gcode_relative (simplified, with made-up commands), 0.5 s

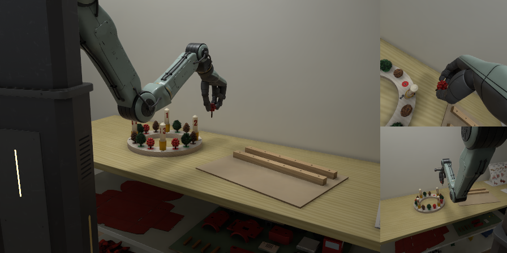R 684 -238 177, 3 -1 -100, 92 -39 3, 25, tips 20 35 149, 31 79 149, 8 79 150, -13 52 68. Base. Camera -813 -559 506, 93 26 -26, 27 -96 1

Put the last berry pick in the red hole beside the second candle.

G91 G1 X41.5 Y80.2 Z-13.4 A-0.1 B0.0 C8.8 S10.3
M100 (middle) 0.1 -1.2 -0.6
